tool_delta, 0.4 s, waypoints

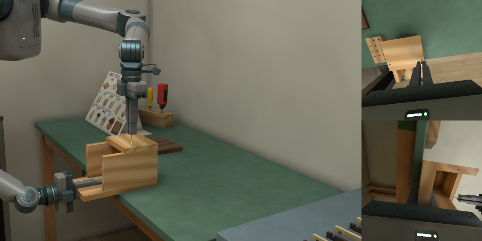R -247 590 1393, 85 0 53, 0 -100 0, 18. L -151 386 1376, 0 100 0, 54 0 -84, 6. Base. Camera 599, 1 25 97, 100 -3 0

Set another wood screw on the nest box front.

R500502500498500500482 L501500527500500500494 B500500500
